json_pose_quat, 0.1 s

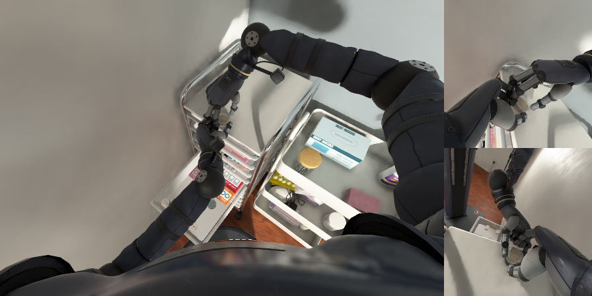R 484 -60 942, 0 0 -100, -50 87 0, 47, tips 15 16 125, 24 77 125, 6 81 125, -10 40 63, -22 40 57. L 479 -57 924, 68 -67 -31, -70 -71 0, 17, tips 16 -27 124, 16 -73 125, 6 -45 63, -10 -43 56, -22 -42 51. Camera 115 -9 1422, 48 -6 -88, -12 -99 0
{"right": {"position": [0.484, -0.060, 0.942], "rotation": [0.001, -0.259, 0.966, 0.001], "gripper": 0.047, "thumb": [0.015, 0.016, 0.125], "index": [0.024, 0.077, 0.125], "middle": [0.006, 0.081, 0.125], "ring": [-0.010, 0.040, 0.063], "little": [-0.022, 0.040, 0.057]}, "left": {"position": [0.479, -0.057, 0.924], "rotation": [0.223, 0.749, -0.304, 0.545], "gripper": 0.017, "thumb": [0.016, -0.027, 0.124], "index": [0.016, -0.073, 0.125], "middle": [0.006, -0.045, 0.063], "ring": [-0.010, -0.043, 0.056], "little": [-0.022, -0.042, 0.051]}}

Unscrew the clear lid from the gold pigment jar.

{"right": {"position": [0.485, -0.057, 0.942], "rotation": [0.001, -0.268, 0.963, 0.001], "gripper": 0.049, "thumb": [0.015, 0.017, 0.125], "index": [0.023, 0.077, 0.125], "middle": [0.006, 0.084, 0.125], "ring": [-0.010, 0.040, 0.065], "little": [-0.022, 0.040, 0.058]}, "left": {"position": [0.480, -0.058, 0.924], "rotation": [0.223, 0.749, -0.305, 0.545], "gripper": 0.002, "thumb": [0.021, -0.065, 0.107], "index": [0.022, -0.031, 0.107], "middle": [0.006, -0.044, 0.063], "ring": [-0.011, -0.042, 0.056]}}
